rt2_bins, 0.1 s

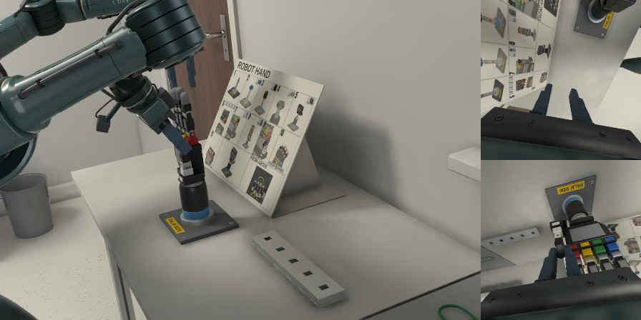R 418 -125 203, 52 -7 -85, 16 99 1, 16. L 572 137 255, 1 0 -100, -99 17 -1, 34. Base. Camera -57 -1090 567, 50 79 -36, 82 -56 -10

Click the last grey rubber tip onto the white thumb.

0 128 128 128 128 128 128 232 128 128 128 128 128 128 176 128 128 128
